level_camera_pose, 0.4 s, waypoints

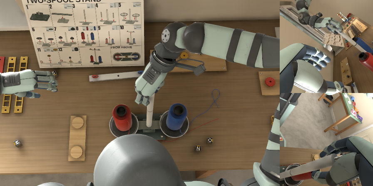R 21 826 297, 0 100 0, -69 0 -72, 28, tips 12 19 105, 20 59 105, 6 59 105, -8 34 55. L -261 799 299, 41 91 10, -88 42 -21, 45, tips 13 -11 105, 18 -68 106, 3 -68 106, -10 -69 102. Base. Camera 1935, -1 94 35, 100 1 0
R505707324500600500431500428028t500500500i500500500m500500500r500500500 L435700325541591510412542479045t500500500i500500500m500500500r500500500 B500500500

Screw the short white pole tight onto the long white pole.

R505707324500600500494500400017t500506500i500496500m500495500r500500501
